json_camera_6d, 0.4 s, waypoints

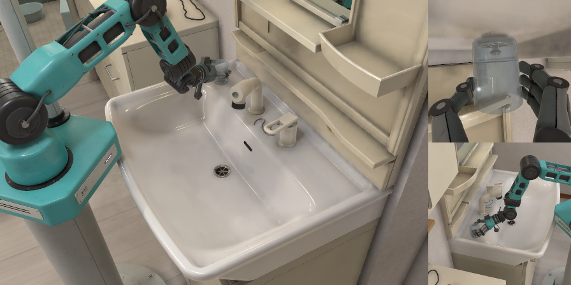R 19 -256 1413, 55 -27 79, -82 -35 45, 52, tips 0 -36 122, 19 28 123, 0 30 123, -19 29 123. Camera 1590, -6 -74 -67
{"arm": {"position": [0.019, -0.256, 1.413], "rotation": [-0.154, 0.899, 0.409, -0.822, -0.347, 0.452], "gripper": 0.052, "thumb": [0.000, -0.036, 0.122], "index": [0.019, 0.028, 0.123], "middle": [0.000, 0.030, 0.123], "ring": [-0.019, 0.029, 0.123]}}

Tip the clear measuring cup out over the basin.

{"arm": {"position": [-0.001, -0.251, 1.380], "rotation": [-0.156, 0.907, 0.392, -0.837, -0.332, 0.436], "gripper": 0.037, "thumb": [0.000, -0.022, 0.120], "index": [0.019, 0.021, 0.122], "middle": [0.000, 0.022, 0.122], "ring": [-0.019, 0.021, 0.122]}}
